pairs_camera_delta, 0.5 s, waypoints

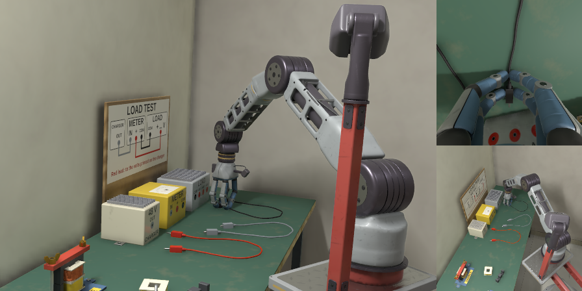R 18 201 1795, -6 99 15, -53 9 -84, 0, tips 18 -8 147, 18 8 147, -18 14 146, -18 -15 146. Base. Camera 492, 6 -99 -16

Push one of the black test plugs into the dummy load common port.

position x=-9 y=-30 z=-28 rotation rx=+0.3 ry=-6.1 rz=-1.2 thumb thumb_x=+0 thumb_y=+23 thumb_z=-11 index index_x=+0 index_y=-30 index_z=-18 middle middle_x=+0 middle_y=-26 middle_z=-14 ring ring_x=+0 ring_y=+26 ring_z=-13 | base forward=+0 left=+0 turn_left=+0.0
